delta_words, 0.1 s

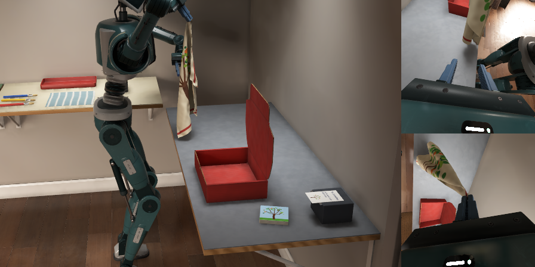R -55 427 2393, 54 82 18, 58 -52 63, 2. L -87 752 2659, 11 59 -80, -99 0 -14, 50. Base. Camera 996, 0 38 93, 100 1 0

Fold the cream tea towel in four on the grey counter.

R right 4 down 7 near 7 tipaway 0 close 2 B500500500
